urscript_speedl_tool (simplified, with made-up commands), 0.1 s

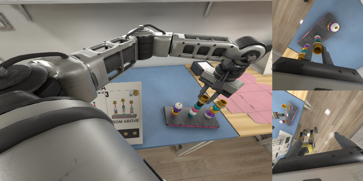R 437 -6 -76, 0 100 0, 72 0 -70, 110. L 297 333 259, 0 100 0, -53 0 85, 29. Base. Head 44 48. Camera 517, 0 74 67, 100 0 0

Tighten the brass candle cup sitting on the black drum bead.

right: speedl(in_tool([0.000, 0.000, 0.000, 0.00, 0.00, 0.00]), a=5)
right: rq_move(0)
left: speedl(in_tool([0.000, 0.000, 0.000, 0.00, 0.00, 1.96]), a=5)
left: rq_move(212)
set_base([0.000, 0.000, 0.00])
set_head([0.00, 0.00])
